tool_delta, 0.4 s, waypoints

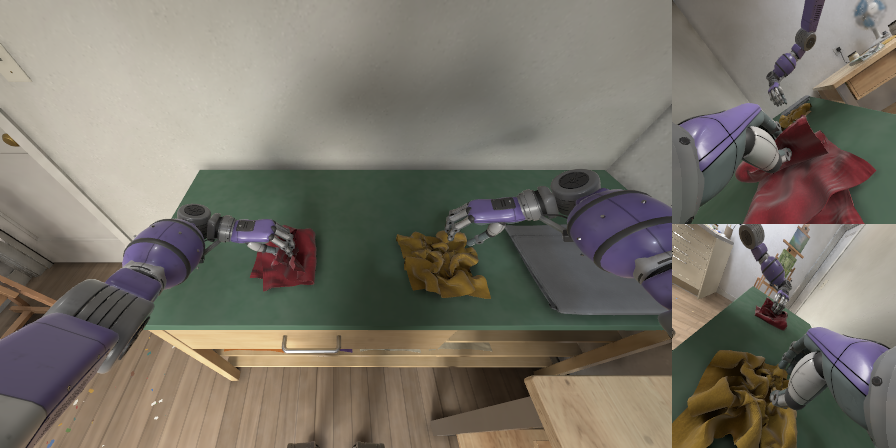R 306 483 377, -25 97 6, -94 -25 21, 36, tips 15 21 124, 21 72 125, 4 72 125, -13 73 122. L -133 540 375, 56 83 1, -83 56 -1, 0, tips 18 -49 120, 23 -61 126, 5 -59 125, -12 -54 122. Base. Head 0 49. Camera 718, 0 75 66, 100 0 0

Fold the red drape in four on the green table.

R500500500t500500500i500500500m500500500r500500500 L500505500501500500500t501483490i497521491m500507497r500500500 B500500500
